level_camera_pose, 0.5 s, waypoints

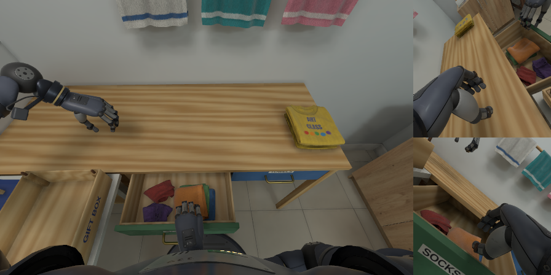R -74 600 113, -11 85 51, -18 -52 84, 29, tips 15 24 124, 21 69 125, 4 69 125, -12 69 122, -27 71 109. L -349 450 361, 0 100 -1, -99 0 -12, 40, tips 15 -19 124, 21 -74 125, 4 -74 125, -12 -75 122, -27 -77 109. Base. Head 0 54. Camera 1403, 0 81 58, 100 0 0
R482650278489585551482448584029t500500500i500500500m500500500r500500500l500500500 L413613340500600499401500488040t500500500i500500500m500500500r500500500l500500500 B500500500 E500500

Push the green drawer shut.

R477655266491588547484452586023t500506499i500497500m500497500 Ll500501500
